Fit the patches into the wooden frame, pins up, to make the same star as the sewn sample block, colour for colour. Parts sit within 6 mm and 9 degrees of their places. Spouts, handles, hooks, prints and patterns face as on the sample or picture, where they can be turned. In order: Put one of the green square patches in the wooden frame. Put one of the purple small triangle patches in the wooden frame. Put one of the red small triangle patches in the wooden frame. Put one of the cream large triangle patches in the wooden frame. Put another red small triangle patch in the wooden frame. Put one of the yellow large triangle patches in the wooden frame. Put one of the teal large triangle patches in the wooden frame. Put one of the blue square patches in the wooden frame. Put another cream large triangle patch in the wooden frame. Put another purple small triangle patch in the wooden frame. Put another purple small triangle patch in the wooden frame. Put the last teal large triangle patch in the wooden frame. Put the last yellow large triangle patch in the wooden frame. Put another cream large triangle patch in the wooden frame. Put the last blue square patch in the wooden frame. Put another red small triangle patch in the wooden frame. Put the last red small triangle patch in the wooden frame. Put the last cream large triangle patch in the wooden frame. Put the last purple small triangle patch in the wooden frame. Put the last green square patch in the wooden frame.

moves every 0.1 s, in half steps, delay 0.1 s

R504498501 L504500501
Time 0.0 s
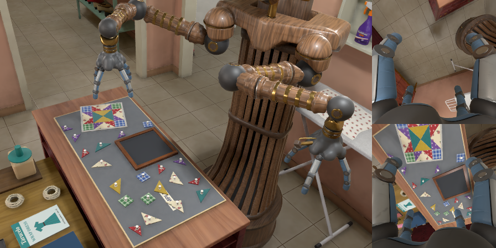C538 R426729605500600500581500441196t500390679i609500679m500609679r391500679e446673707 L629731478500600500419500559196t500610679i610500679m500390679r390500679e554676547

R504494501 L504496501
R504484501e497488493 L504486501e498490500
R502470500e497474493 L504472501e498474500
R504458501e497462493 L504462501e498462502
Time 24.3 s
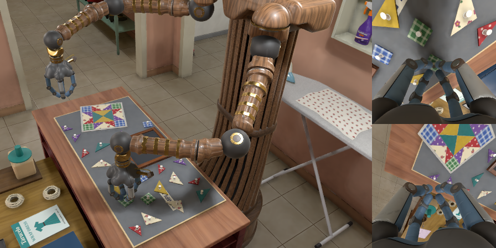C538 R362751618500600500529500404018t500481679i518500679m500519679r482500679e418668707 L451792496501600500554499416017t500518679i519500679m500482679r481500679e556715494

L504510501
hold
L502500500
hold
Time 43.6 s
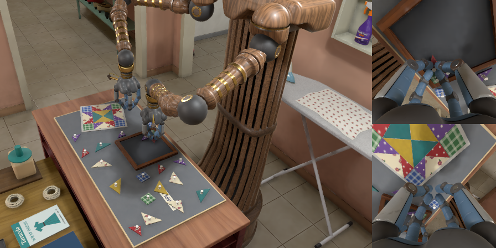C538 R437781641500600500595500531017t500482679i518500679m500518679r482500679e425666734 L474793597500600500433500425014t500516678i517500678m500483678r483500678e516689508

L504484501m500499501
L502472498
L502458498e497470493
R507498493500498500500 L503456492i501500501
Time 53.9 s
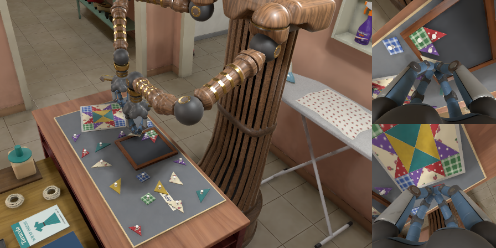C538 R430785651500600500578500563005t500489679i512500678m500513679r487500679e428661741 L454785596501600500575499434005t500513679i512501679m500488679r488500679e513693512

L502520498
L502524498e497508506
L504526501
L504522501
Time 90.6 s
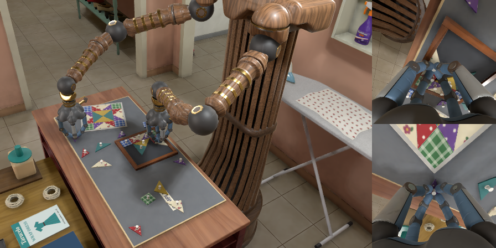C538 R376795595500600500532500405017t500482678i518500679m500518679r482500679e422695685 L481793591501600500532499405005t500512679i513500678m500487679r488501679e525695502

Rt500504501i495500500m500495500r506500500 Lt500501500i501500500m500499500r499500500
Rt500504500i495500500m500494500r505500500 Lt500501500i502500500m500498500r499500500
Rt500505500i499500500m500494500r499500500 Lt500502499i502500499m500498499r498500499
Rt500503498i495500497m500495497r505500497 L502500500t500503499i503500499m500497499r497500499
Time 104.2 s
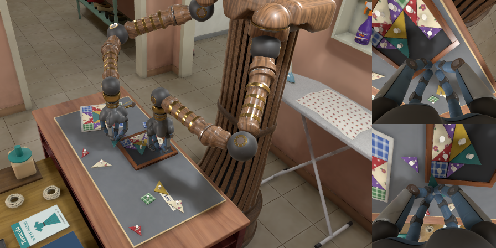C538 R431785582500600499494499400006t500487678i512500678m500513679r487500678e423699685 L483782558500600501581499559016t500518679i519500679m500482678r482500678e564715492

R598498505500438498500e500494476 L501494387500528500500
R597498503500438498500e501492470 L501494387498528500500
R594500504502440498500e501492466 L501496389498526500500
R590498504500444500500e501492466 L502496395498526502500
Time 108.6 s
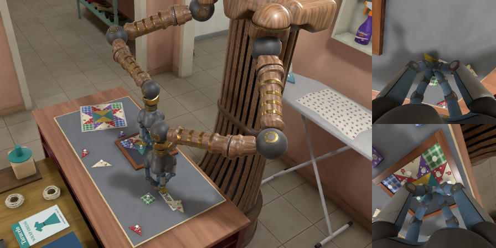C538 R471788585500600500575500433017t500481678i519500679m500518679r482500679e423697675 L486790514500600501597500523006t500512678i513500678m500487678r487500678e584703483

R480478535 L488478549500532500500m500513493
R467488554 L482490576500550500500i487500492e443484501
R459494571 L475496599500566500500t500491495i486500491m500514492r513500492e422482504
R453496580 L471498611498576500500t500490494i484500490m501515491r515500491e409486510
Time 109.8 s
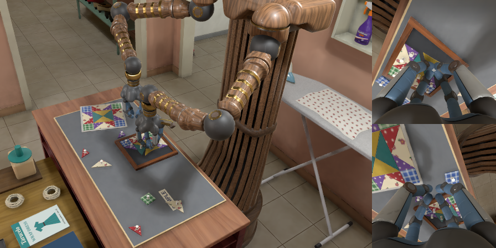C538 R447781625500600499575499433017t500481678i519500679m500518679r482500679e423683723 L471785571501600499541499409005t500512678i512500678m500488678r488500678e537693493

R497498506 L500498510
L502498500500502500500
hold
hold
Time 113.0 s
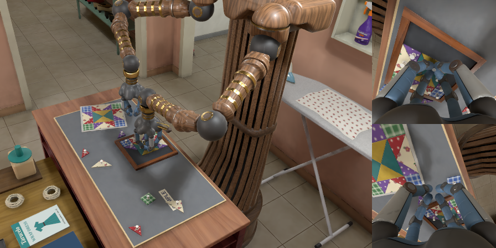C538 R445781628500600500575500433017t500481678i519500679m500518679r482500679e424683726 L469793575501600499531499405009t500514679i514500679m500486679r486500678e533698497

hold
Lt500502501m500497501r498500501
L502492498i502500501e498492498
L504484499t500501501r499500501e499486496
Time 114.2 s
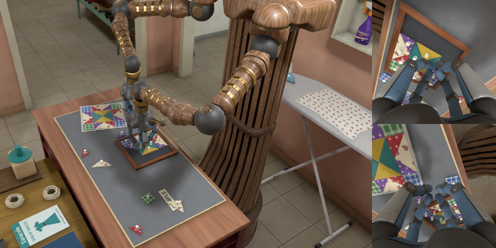C538 R447781627500600500576500435017t500481678i519500679m500518679r482500679e424683725 L460783571501600500533499406016t500518679i518500679m500482679r482500679e529690497

R525498496500492500500 L394494455500494502500e457490530
R527498496500492500500 L394494453500492502500e452496537
R527498496500492500500 L396494456500492502500e451498541
R525498496500494500500 L398494456499492504500e448500547
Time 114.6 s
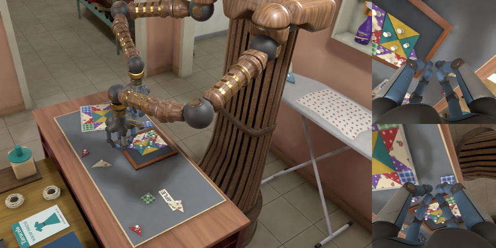C538 R452781627501600500580500440017t500481678i519500679m500518679r482500679e423683723 L436782562502600500538499408016t500518679i518500679m500482679r482500679e520689504

R523498495500494500500 L407494461499494504500e448496549
R519498495500494500500 L426496468497496504500
R515498496 L451496478497496504500
R510498498 L474498488
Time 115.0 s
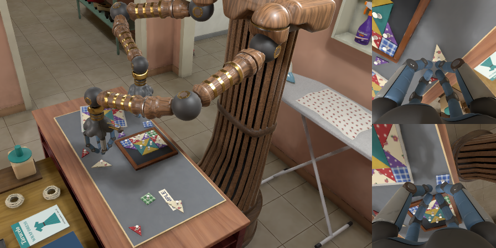C538 R456781626500600500583500444017t500481678i519500679m500518679r482500679e423684720 L416781553502600500542500409016t500518679i518500679m500482679r482500679e509688514

L491498495
hold
hold
L504500499500500500500
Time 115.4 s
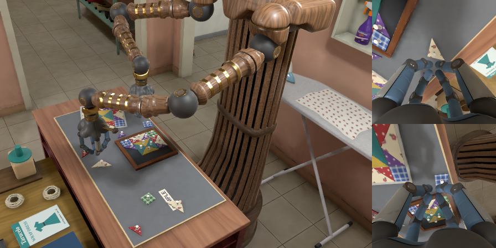C538 R457781625501600500583500444017t500481678i519500679m500518679r482500679e423684720 L412781551501600500543500410016t500518679i518500679m500482679r482500679e508688516

hold
hold
hold
hold
R506498499
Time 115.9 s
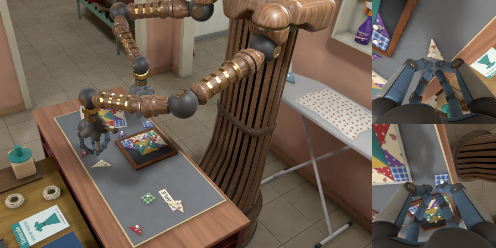C538 R457781625501600500583500444017t500481678i519500679m500518679r482500679e423684720 L412781551501600500543499410016t500518679i518500679m500482679r482500679e508688516

hold
R504500499
R502500498
hold
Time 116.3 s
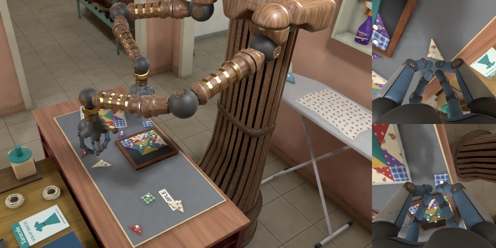C538 R457781625501600500583500444017t500481678i519500679m500518679r482500679e423684720 L412781551501600500543499410016t500518679i518500679m500482679r482500679e508688516

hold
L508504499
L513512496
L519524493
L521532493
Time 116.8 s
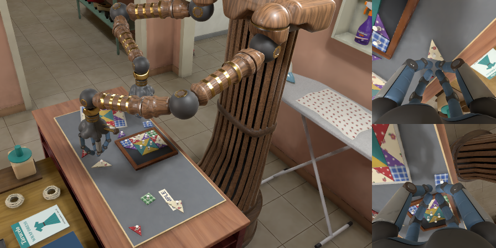C538 R457781625501600500583500444017t500481678i519500679m500518679r482500679e423684720 L413782551501600500543499410016t500518679i518500679m500482679r482500679e508689515

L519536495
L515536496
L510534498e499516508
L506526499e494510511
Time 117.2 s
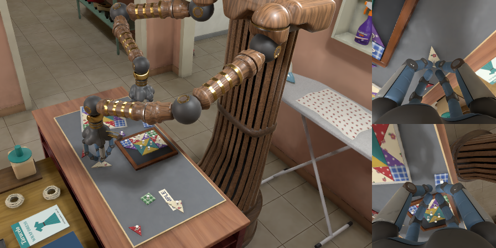C538 R457781625501600500583500444017t500481678i519500679m500518679r482500679e423684720 L416790550501600500543499410016t500518679i518500679m500482679r482500679e511693514

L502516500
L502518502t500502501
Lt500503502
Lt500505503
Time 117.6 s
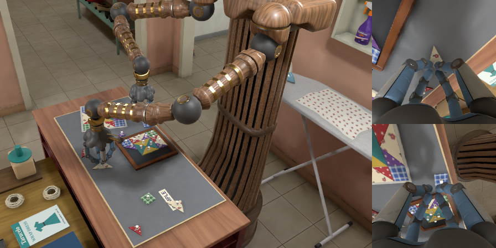C538 R458781625501600500583500444017t500481678i519500679m500518679r482500679e423684719 L417793549501600499544499410014t500515677i518500679m500482679r482500679e511694515

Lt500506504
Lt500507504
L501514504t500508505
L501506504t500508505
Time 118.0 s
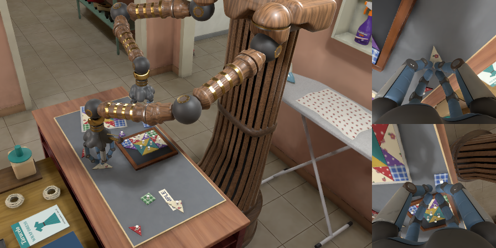C538 R458781625501600500583500444017t500481678i519500679m500518679r482500679e423684719 L417793549501600499544498410013t500515676i518500679m500482679r482500679e510694515

L501494504t500508505
L502476502t500508505
R504498499500498502500 L502460500
R508496499 L502456500t500499499
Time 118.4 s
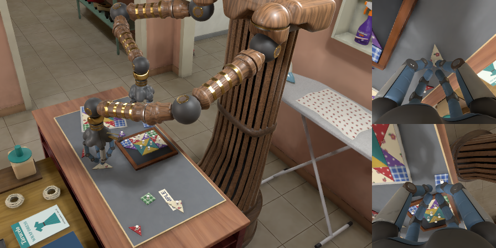C538 R457781625501600500583499444017t500481678i519500679m500518679r482500679e423684720 L416791550501600499543499410021t500522681i518500679m500482679r482500679e510693515

R510496500500498500500 L502466502t500495497
R512498498500498500500 L497478504e489486506
R512500498500496500500 L491484505
R515500496500496500500 L487486504
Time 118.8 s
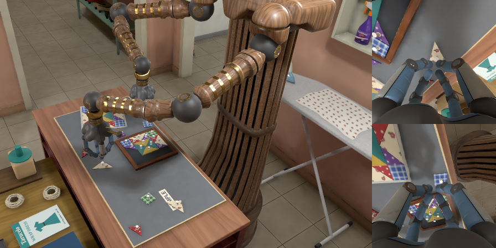C538 R459781625500600500584500445017t500481678i519500679m500518679r482500679e422684719 L416784550501600500543500410018t500520680i518500679m500482679r482500679e510689513

R515500496500496500500 L487486504
R514500498500496500500 L491488505
R514498498500496500500 L495490503
L498494502
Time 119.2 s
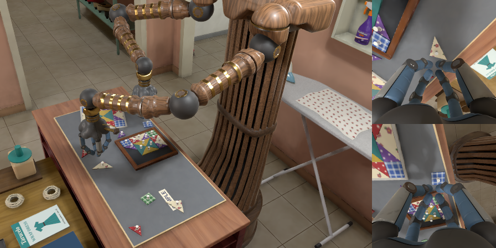C538 R461781624500600500585500448017t500481678i519500679m500518679r482500679e422685717 L413781551501600500543499410018t500519679i518500679m500482679r482500679e508688515

R506498499
hold
hold
L509506495
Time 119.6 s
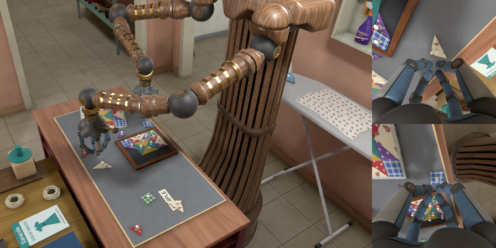C538 R462781624500600500586500449017t500481678i519500679m500518679r482500679e422685717 L412781552501600500543499410018t500519679i518500679m500482679r482500679e507688516

L516514490
L523522483
L527530482
L524536486500502500500
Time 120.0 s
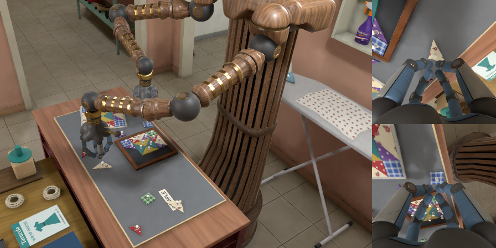C538 R462781624501600500586499449017t500481678i519500679m500518679r482500679e422685717 L415785549501600500544499410018t500519679i518500679m500482679r482500679e510690514

L518538489
L511534494e501516506
L506528499e497510510
L504516501
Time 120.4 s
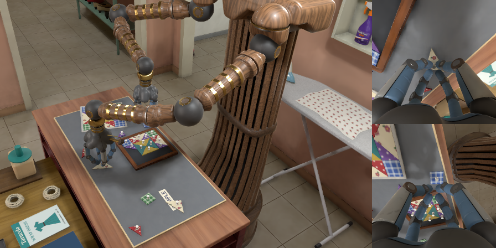C538 R462781624501600500586499449017t500481678i519500679m500518679r482500679e422685717 L418793547501600500543499410018t500519679i518500679m500482679r482500679e512694513

L504510501
hold
hold
hold
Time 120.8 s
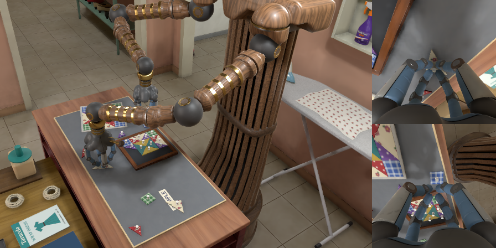C538 R462781624500600500586499449017t500481678i519500679m500518679r482500679e422685717 L418795547501600500543499410018t500519679i518500679m500482679r482500679e512695513

Lt500494499i496500500m500505500r504500500
hold
Lt500495500i495500500m500505500r505500500
Lt500496500i495500500m500506500r505500500
Lt500501500i495500500m500501499r505500500
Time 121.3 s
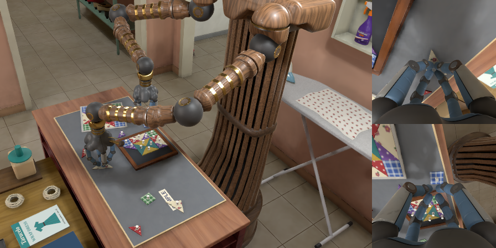C538 R462781624501600500586499449017t500481678i519500679m500518679r482500679e422685717 L418795547501600500543499410009t500514679i514500679m500486680r485500679e512695513

Lt500499499i498500499m500503498r502500499
Lt500494497i492500495m500509495r507500495
Lt500490494i487500491m500515491r513500491
Lt500488494i483500490m500518490r516500490
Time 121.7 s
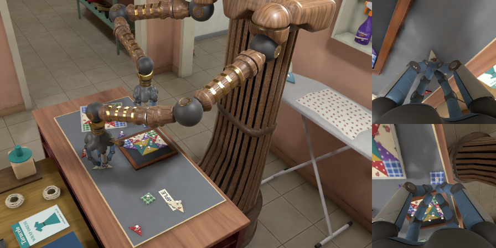C538 R462781624501600500586499449017t500481678i519500679m500518679r482500679e422685717 L418795547501600500543499410007t500513679i513500679m500487679r487500679e512695513

Lt500489494
L502494500
L502484500i485499491m500517490
L504470501
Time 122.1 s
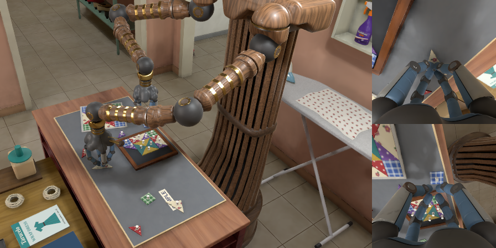C538 R462781624501600500586499449017t500481678i519500679m500518679r482500679e422685717 L418795547501600500543499410005t500512679i512500679m500488679r487500678e512695513

L504458499
L508456503500506500500
R504498499 L517464511500516500500
R506500499500498500500 L533480521500532500500e510486485
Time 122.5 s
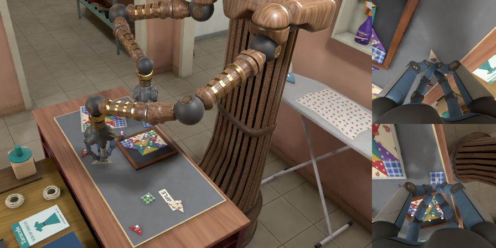C538 R462781624501600500586499449017t500481678i519500679m500518679r482500679e422685717 L419786548501600499539499408005t500512678i512500679m500488679r487500678e513691511

R508500499 L552492532500552500500e517490480
R510498498500498500500 L564496544500566500500e519492479
R510498498e496494487 L575498550500574498500e519492481
R510498500500496502500e496494487 L577498554502580498500e519492483
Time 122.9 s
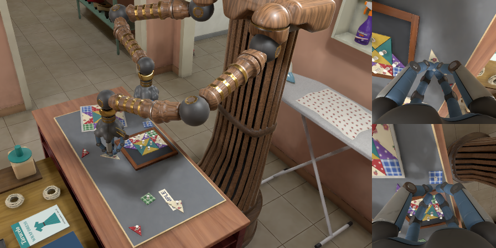C538 R464781624501600500587499450017t500481678i519500679m500518679r482500679e422685716 L430785556500600499499499400005t500512678i512500679m500488679r487500678e517688506

R510498500 L575498552502580498500e517492484
R509500497500498500500 L570500547500570498500e510490489
R507500497 L557500539500556498500e505490493
L540500526500540498500
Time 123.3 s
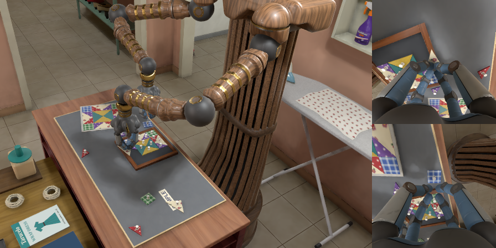C538 R465781624500600500588500452017t500481678i519500679m500518679r482500679e421684714 L446785567500600499445499416005t500512678i512500679m500488679r487500678e521685502

R504498501 L522498514500522500500t500489493m500518489r514499492
L509498505502508500500
L504498501502502498500
hold
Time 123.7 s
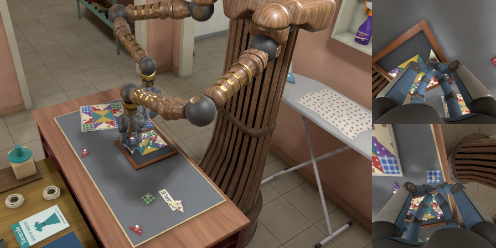C538 R465781624500600500588500452017t500481678i519500679m500518679r482500679e421685714 L450785570500600500433499426005t500512678i512500679m500488679r487500678e522684501

hold
hold
R501506504 L502508500
R500514510500498500500 L502516500
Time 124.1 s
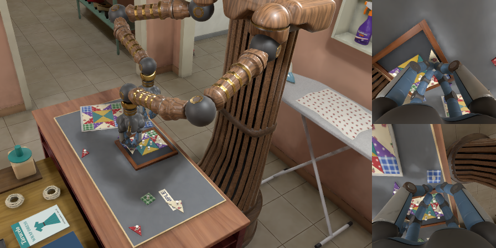C538 R465781624500600500588500452017t500481678i519500679m500518679r482500679e421685714 L450785570500600500433500425005t500512678i512500679m500488679r487500678e522685501

R498524514 L504524501
R495530517 L504526501
R498536516 L502524500
R500538512 L502518500
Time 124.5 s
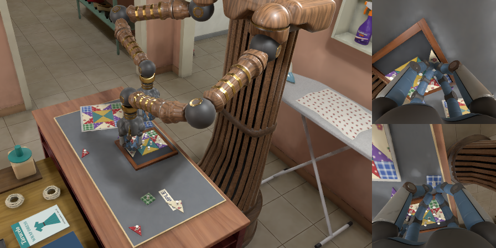C538 R464787627500600500588499453017t500481678i519500679m500518679r482500679e423687717 L450791570500600500433500425005t500512678i512500679m500488679r487500678e522688502

R501534506 L502512500
R502528502 L502508500
R502518500 L502504502
R502510500 L503502505
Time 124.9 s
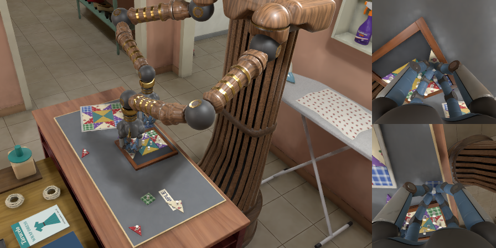C538 R464794628501600500588499453017t500481678i519500679m500518679r482500679e424691719 L450793570500600500433500425005t500512678i512500679m500488679r487500678e522690502

L503500505
hold
L502500502
Li486500492r513500493
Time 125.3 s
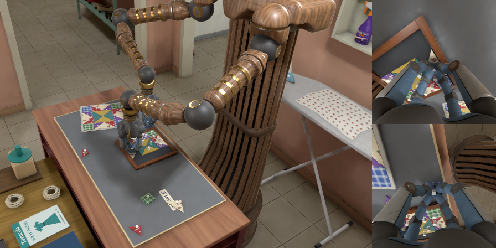C538 R464795628500600500588500453017t500481678i519500679m500518679r482500679e424692718 L450793570500600500433500425005t500512678i512500678m500488679r487500678e522690503

Lm501519488
hold
hold
Rt500502500i496500500m500497500r502500500 Lt500491495i490499494m500514491r510499494
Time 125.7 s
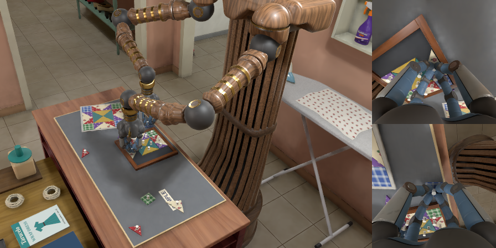C538 R464795628500600500588500453017t500481678i519500679m500518679r482500679e424692718 L450793571500600500433500425005t500512678i512501679m500488679r487500678e522690503

Rt500504500i494500500m500495500r505500500 Lt500497498i496500498m500505497r503500498
Rt500504500m500494499 Lt500501500i501500500m500499500r499500500
Rt500504500i494500499m500494499r505500500 Lt500501500i501500500m500499500r499500500
Rt500504500i494500499m500494500r505500500 Lt500502500i502500500m500498500r498500500
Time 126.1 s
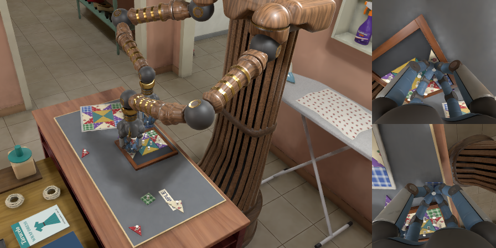C538 R464795628500600500588500453009t500485679i514500680m500514679r485500679e424692718 L449793571500600500433500425008t500514679i513500679m500486679r486500679e522690503

Rt500501499i496500498m500497498r503500498 Lt500502500i502500500m500498500r498500500
Rt500505496i490500494m500491494r509500494 Lt500504500i503500500m500497500r496500500
Rt500509494i484500490m500486490r515501490 Lt500503500r497500500
Rt500511494i483500490m500484490r516501490 Li503500500m500497500
